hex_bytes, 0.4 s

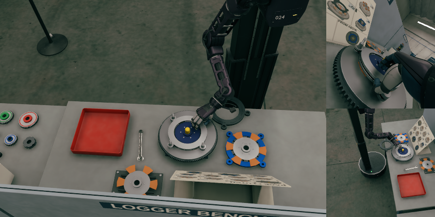R 86 1251 781, -30 91 -27, -79 -40 -47, 39, tips 14 17 92, 18 69 106, 4 69 105, -10 69 103, -18 32 46. Base. Camera 2170, -6 81 58, 100 7 0

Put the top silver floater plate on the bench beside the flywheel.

80D8437908958138118BF800800800800800800800800800800800800800800800800800800
